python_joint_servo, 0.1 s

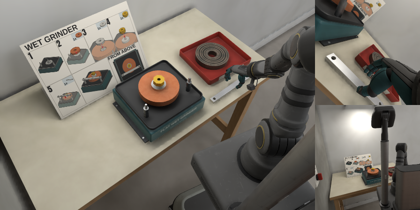R joints 26 12 -11 138 89 32 -129, 391 -123 44, 7 2 -100, 97 23 7, 38, tips 12 14 104, 20 65 105, 5 64 105. Torso joints 504. Base. Camera -126 464 881, 52 -25 -81, -42 -91 2
arm.servo_j([0.456, 0.204, -0.187, 2.406, 1.545, 0.557, -2.250])
arm.gripper.move(0.038)
arm.move_thumb(0.012, 0.014, 0.104)
arm.move_index(0.020, 0.065, 0.105)
arm.move_middle(0.005, 0.064, 0.105)
torso.move(0.504)
base.move(0.000, 0.000, 0.000)

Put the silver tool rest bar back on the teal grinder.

arm.servo_j([0.458, 0.219, -0.185, 2.403, 1.567, 0.558, -2.274])
arm.move_middle(0.005, 0.065, 0.105)
